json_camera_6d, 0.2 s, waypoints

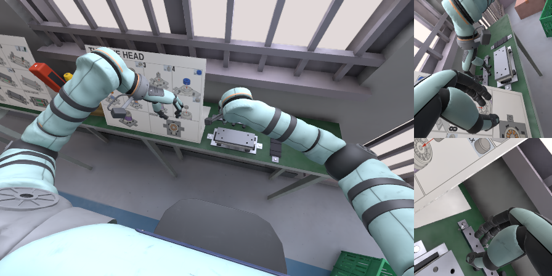R 63 -76 584, 4 49 87, -10 -86 49, 23, tips 13 21 105, 20 57 106, 6 56 106. L -113 -72 481, 5 49 87, -96 27 -10, 23, tips 13 -22 104, 20 -57 105, 6 -57 105. Base. Head 14 52. Camera 1323, -4 -49 -87
{"right": {"position": [0.063, -0.076, 0.584], "rotation": [-0.994, 0.108, -0.010, -0.099, -0.864, 0.493], "gripper": 0.023, "thumb": [0.013, 0.021, 0.105], "index": [0.020, 0.057, 0.106], "middle": [0.006, 0.056, 0.106]}, "left": {"position": [-0.113, -0.072, 0.481], "rotation": [0.282, 0.831, -0.479, -0.958, 0.267, -0.100], "gripper": 0.023, "thumb": [0.013, -0.022, 0.104], "index": [0.020, -0.057, 0.105], "middle": [0.006, -0.057, 0.105]}, "base": [0.000, 0.000, 0.000], "head": [0.245, 0.908]}

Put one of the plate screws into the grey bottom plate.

{"right": {"position": [0.053, -0.093, 0.594], "rotation": [-0.979, 0.194, -0.068, -0.202, -0.849, 0.489], "gripper": 0.016, "thumb": [0.013, 0.023, 0.105], "index": [0.020, 0.054, 0.106], "middle": [0.006, 0.054, 0.106]}, "left": {"position": [-0.114, -0.072, 0.481], "rotation": [0.281, 0.831, -0.479, -0.958, 0.267, -0.100], "gripper": 0.023, "thumb": [0.013, -0.022, 0.104], "index": [0.020, -0.057, 0.105], "middle": [0.006, -0.057, 0.105]}, "base": [0.000, -0.001, 0.000], "head": [0.244, 0.908]}
